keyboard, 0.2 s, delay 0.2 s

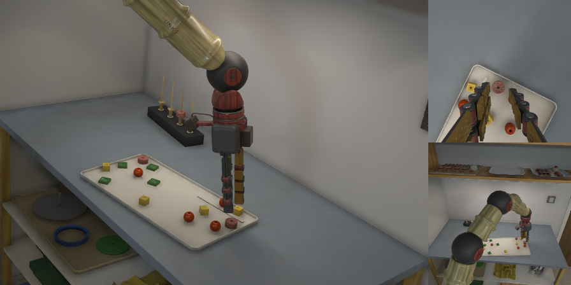R 110 622 1143, 15 99 -4, -26 0 -97, 32. Base. Camera 691, 5 40 92, 99 -12 0

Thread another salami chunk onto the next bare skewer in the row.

-
